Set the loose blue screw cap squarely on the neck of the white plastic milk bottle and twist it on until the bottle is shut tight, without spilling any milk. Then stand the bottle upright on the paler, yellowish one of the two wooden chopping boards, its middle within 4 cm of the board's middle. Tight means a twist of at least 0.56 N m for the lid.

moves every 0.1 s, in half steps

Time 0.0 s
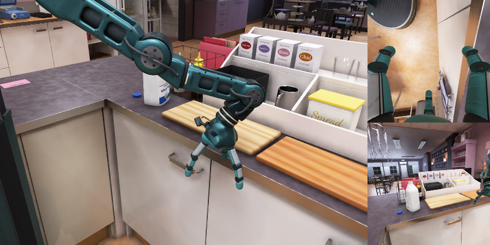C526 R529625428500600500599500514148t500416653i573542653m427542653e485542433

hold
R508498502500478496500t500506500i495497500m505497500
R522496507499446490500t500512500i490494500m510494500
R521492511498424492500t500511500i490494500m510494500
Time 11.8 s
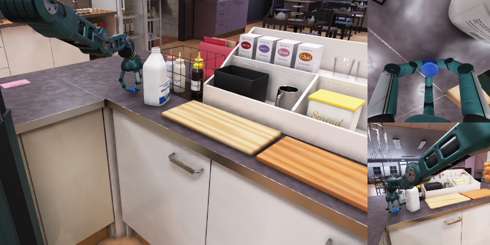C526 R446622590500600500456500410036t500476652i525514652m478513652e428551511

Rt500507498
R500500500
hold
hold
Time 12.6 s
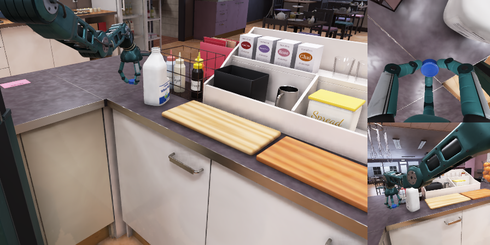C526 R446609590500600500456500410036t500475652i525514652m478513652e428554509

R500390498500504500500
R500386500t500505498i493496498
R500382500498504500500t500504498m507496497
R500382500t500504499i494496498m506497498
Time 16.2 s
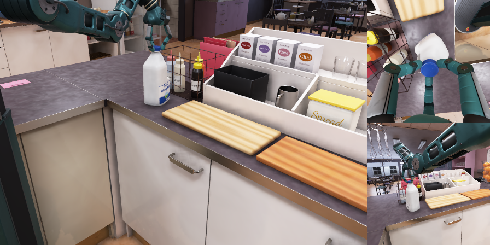C526 R476568569500600500400500503035t500475652i524514652m478513652e440541512

R500508498500598500500t500509497i489492496
R500506498498578500500i489492496
R500506500498552500500i489492496
R500506500498540500500i489492496
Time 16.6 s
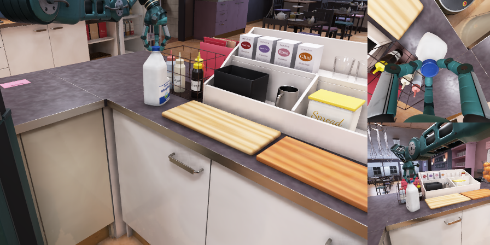C526 R477569568500600500414500550035t500475652i525514652m478512652e441525516

R498504500500532500500t500505498i493495497m506496498
R498500498t500501500i499499500m501499500
R498498500t500499500i501500500m499500500
Rt500499500i501501500m499501500
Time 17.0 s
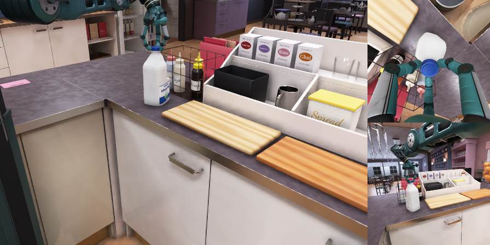C526 R477568568500600500419500559038t500474652i526515652m477513652e441516516

Rt500498500i502501500m498501500
Rt500498500i502501500m498501500
Rt500491500i506504500m493504500
Rt500488500i507504500m492505500
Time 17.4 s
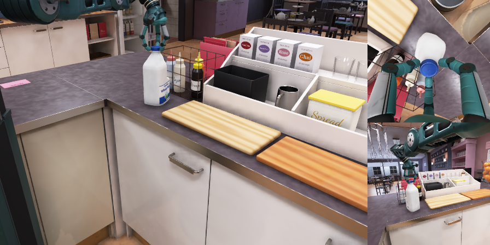C526 R476568568500600500419500559048t500468652i529517652m473516652e441516516

Rt500491500i505503500
Rm496503500
hold
hold
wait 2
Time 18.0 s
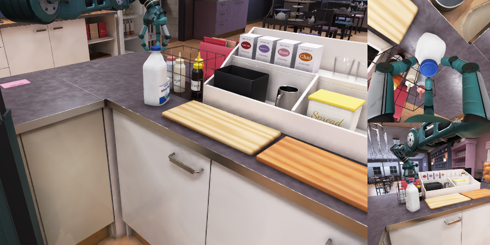C526 R476568568500600500419500559060t500461652i533519652m467519652e441516516

R502500500500488500500
R500500500500474500500
R498502498500468500500
R498502498500468500500
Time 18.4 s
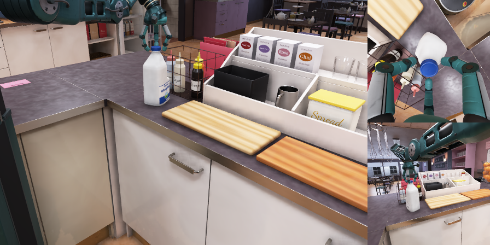C526 R476568568500600500410500544060t500461652i533519652m467519652e441526515

R498502498500468500500
R498500498500460500500
R498500500500430500500
R500502500500398500500t500503500i497498500m503499500
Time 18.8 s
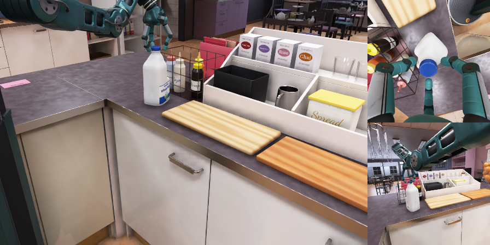C526 R476569568500600500400500504060t500461652i533519652m467519652e440537513

R502502498500382500500t500509500i492496500m507496500
R502498496500382500500t500512500i490494500m510494500
R502498496500392500500t500506500i496498500m504498500
R502500498500408500500t500510497i487492495m513492495
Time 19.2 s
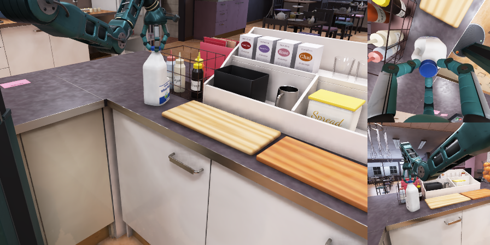C526 R476568568500600500428500430041t500471653i525514652m475515652e443549507

R500500500500446500500t500521491i474485486m526485486
R500500500502480500500t500531484i464479475m536479475
R500498500502498500500i466481477
Rt500528485i467481478m533481478
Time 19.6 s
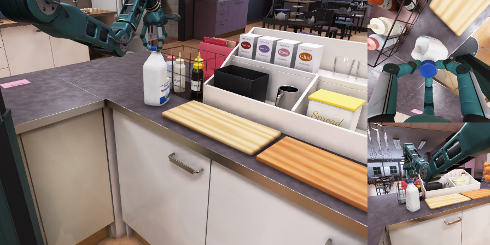C526 R476569568500600500441500420034t500474651i521512651m478513651e445551505

R500504502t500527486i469482479m532481479
R498508502500506500500t500526487i470483481m531482480
R498508502500530500500t500525488m530482481
R498510504498556502500i471483482
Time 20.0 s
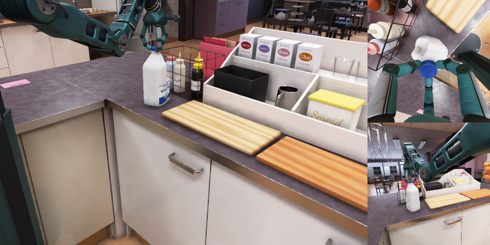C526 R476569567500600501430501428034t500474651i521512651m478513651e444551506

R500510506498580502500
R500508506498596500500m530482482
R502508506500604500500
R504510504500604500500
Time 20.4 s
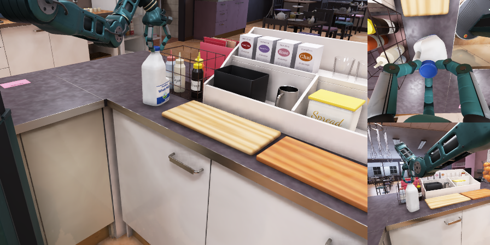C526 R475569568499600501401499487034t500474651i521512651m478513651e441545510

R504510504498604500500
R506508500496598500500
R508508498498580498500
R508508498498558498500
